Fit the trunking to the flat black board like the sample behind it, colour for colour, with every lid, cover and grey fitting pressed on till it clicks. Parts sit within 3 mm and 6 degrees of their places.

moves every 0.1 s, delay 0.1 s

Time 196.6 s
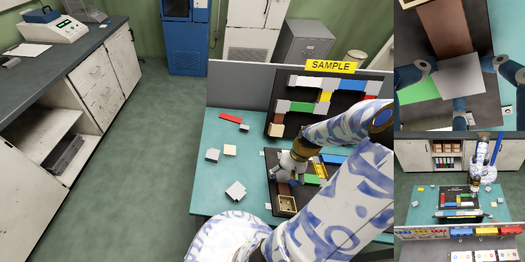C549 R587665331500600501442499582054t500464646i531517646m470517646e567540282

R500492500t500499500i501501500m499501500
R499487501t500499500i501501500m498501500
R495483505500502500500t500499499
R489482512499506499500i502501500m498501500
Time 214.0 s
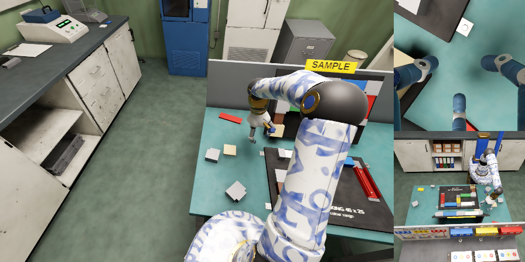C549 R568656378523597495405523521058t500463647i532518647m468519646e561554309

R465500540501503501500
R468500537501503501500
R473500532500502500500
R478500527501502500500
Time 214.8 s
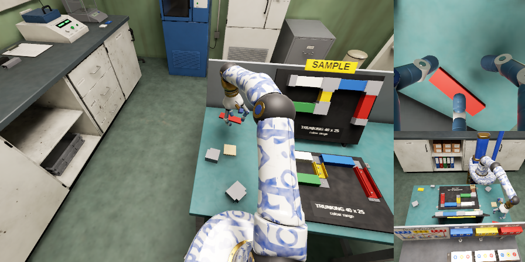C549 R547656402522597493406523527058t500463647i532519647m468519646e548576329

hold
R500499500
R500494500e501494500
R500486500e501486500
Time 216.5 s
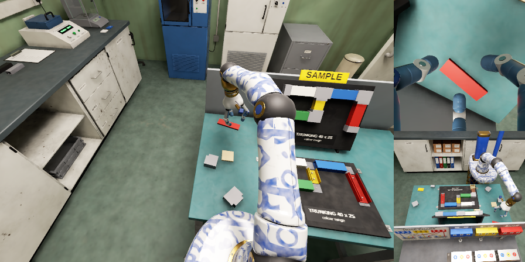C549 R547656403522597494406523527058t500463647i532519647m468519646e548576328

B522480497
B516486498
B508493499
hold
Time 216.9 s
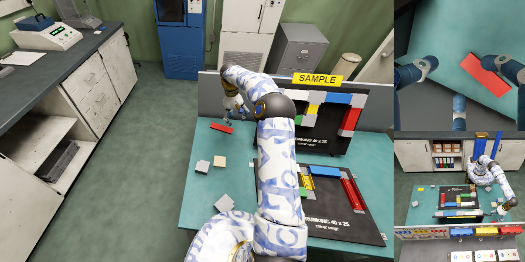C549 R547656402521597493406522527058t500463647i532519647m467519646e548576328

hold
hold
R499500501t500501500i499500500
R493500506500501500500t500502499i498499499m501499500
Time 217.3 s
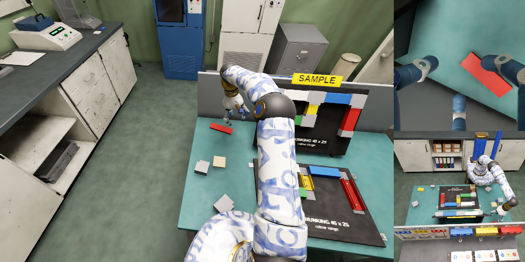C549 R547656402522597494406523527058t500463647i532519647m468519646e548576329

R487501512500503500500t500506498i493496498m506497499
R482508518500505500500t500501500i499500500m501500500
R479516519500505500500t500503499i496498499m504498499
R484526514501504500500t500498501i502501501m499500501
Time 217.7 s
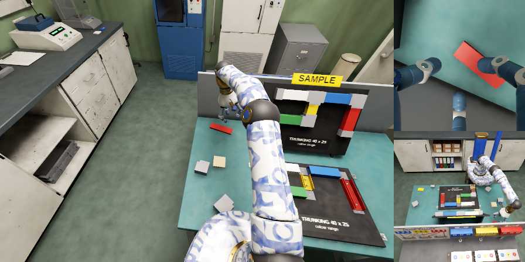C549 R541658409521597492408522532051t500467646i529517646m470518646e544584333

R491532508
R497532504
R499528502
R500520501500500500500
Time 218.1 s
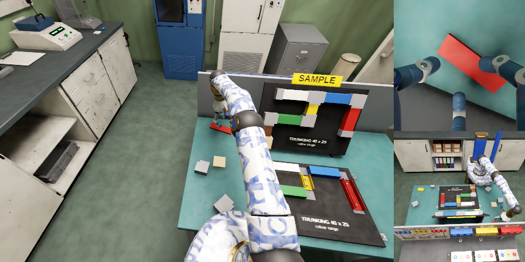C549 R538672412521597492409522534053t500466647i530517646m470517647e538598337

R500513500
R500507500
hold
R500500500
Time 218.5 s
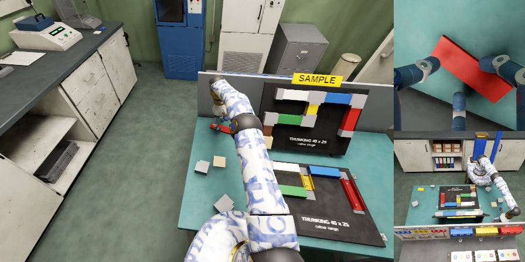C549 R537677412521597492409522535053t500466647i530517646m470517647e538601338

hold
R500500500
R502503499
R503507498
R502509499
R500508500
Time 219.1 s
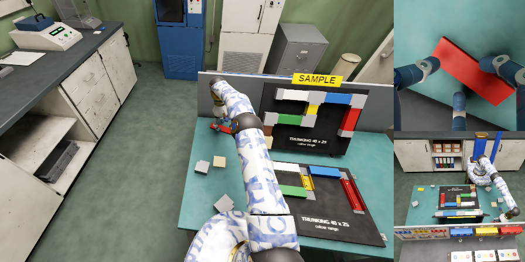C549 R538678411521597492409522535053t500466647i530517646m470517647e539601338

R499505500
hold
hold
hold
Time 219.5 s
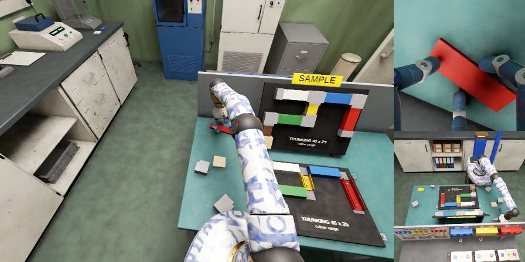C549 R538681411521597492409522535053t500466647i530517646m470517647e539602338

R500501500t500506500i495497500m505497500
Rt500511500i491495500m510494500
R501501500t500512500i490494500m511494500
Rt500512500i490494500m511494500
R500500500t500502499i497498499m504498498
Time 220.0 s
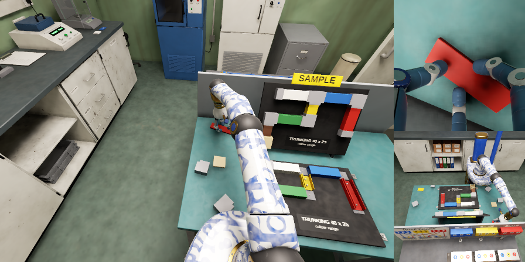C549 R538681411521598492409522535035t500477647i523513647m477512647e539602338

Rt500502498i492497496m508497496
Rt500504497i488495494m512495494
hold
hold
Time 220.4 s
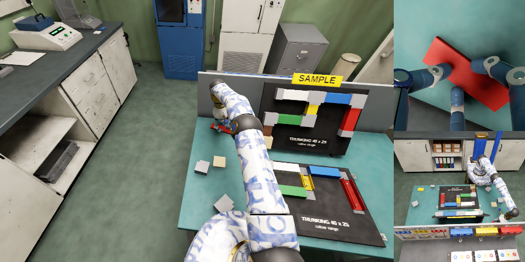C549 R538681411521597492409522535029t500482644i523509646m477509647e539602338

hold
hold
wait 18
R500491500
R501480498
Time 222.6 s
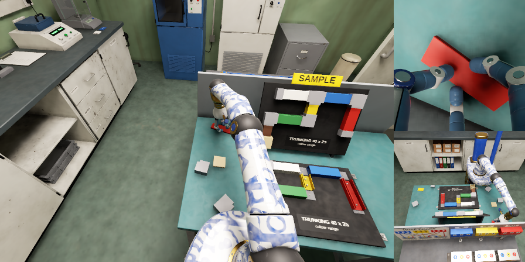C549 R538681411521597492409522535028t500484644i524509646m477508646e539602338

R503472490
R506469480
R511474465
R516483451500501500500
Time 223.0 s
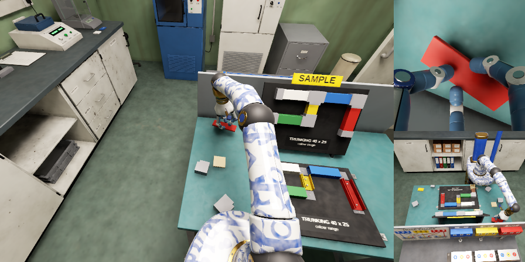C549 R540669405521597493409522534028t500484644i524509646m477508646e542589335

R519490444499506500500
R521495444499512500500e520458469
R524498446499515501500
R528499447499516501500
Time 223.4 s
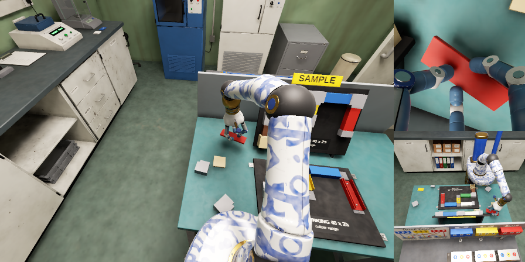C549 R548666382520597491413522545028t500484644i524509646m477508646e551564321

R533500450499516500500
R537500453498515500500
R543500457498515501500
R546500462499515501500
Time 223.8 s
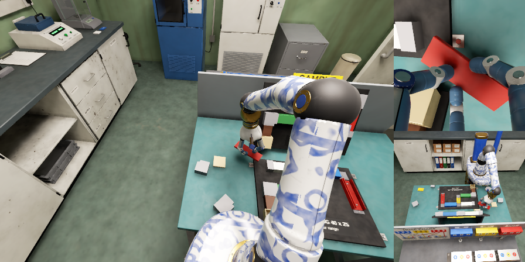C549 R563665360517597486426522563028t500484644i524509646m477508646e557552308

R549500465499516500500
R551499468499516500500
R552499470499515500500
R553500471500515500500
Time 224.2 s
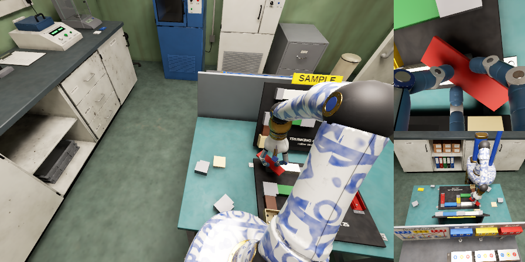C549 R584665345513598482442522579028t500484644i524509646m477508646e564548299

R553500473500515499500
R554500475499515499500
R555500477499515500500
R556500478500515500500
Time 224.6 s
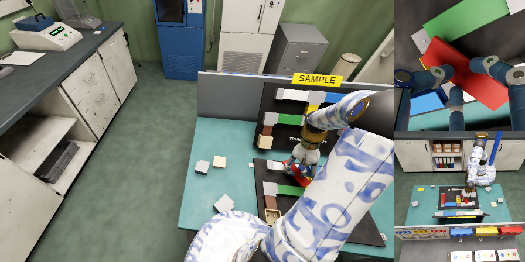C549 R608666334508597479462522590028t500484644i524509646m477508646e573548294

R556499480500514499500
R556499481500515499500
R557500482500515499500
R556500482500514499500
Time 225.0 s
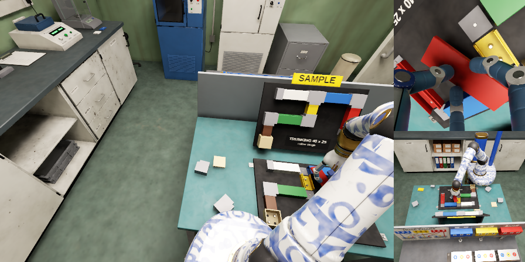C549 R632665325503597478483522596028t500484644i524509646m477508646e584553292

R552500484500513499500
R546501487500512499500
R538505489500510499500
R529509492500508499500
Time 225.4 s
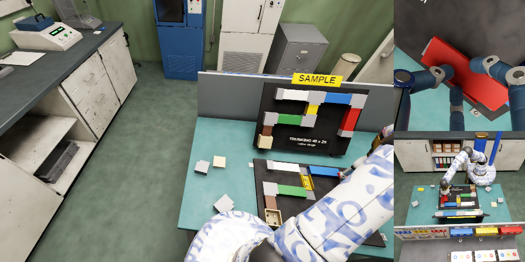C549 R654666319499597477502523597028t500484644i524509646m477508646e596562292

R516512496
R506513499500501499500
R501508500
R500503500
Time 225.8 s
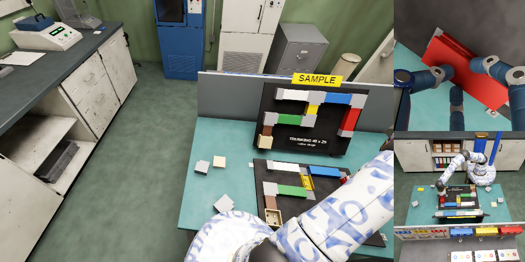C549 R660671317498597477508523597028t500484644i524509646m477508646e602569292

hold
hold
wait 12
R499501501
R498502502
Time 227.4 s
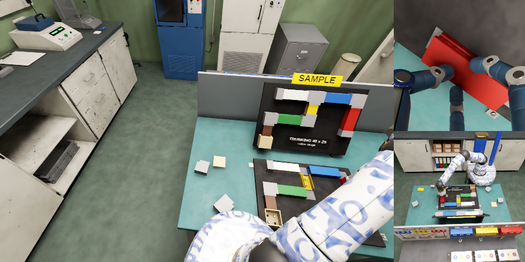C549 R660672317498597477508523597028t500484644i524509646m477508646e602569292

hold
hold
R500502499
R500504500
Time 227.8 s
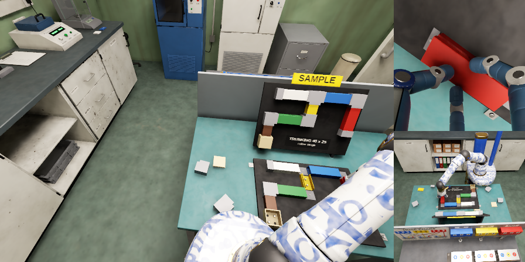C549 R659672317499597477508523597028t500484644i524509646m477508646e602570293

R500504500
R500504500
R500507500
R500510500e505505499
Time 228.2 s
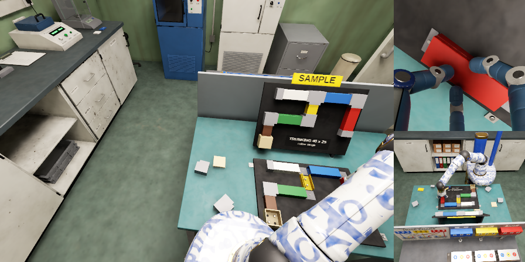C549 R660674317498597477508523597027t500484644i523508646m477508646e602571293

R500513499
R500514499
R500513498i488502498m512502497
R500510498t500497501i492505500m508504499
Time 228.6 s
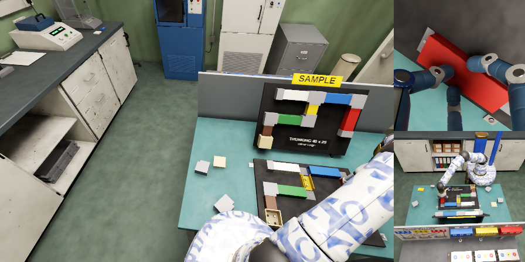C549 R660676318499598478508522597027t500484644i524504644m477504645e604572293

R500504498
R500498498
R500495498
R500495500
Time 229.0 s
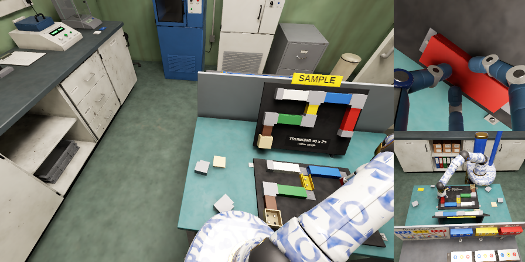C549 R660675317498597478508522597029t500481644i524508646m477507646e603571293

R500496500t500501499i490500497m509500497
Ri489498497m510499497
Rt500502499i488498496m512498496
Rt500502500i488497496
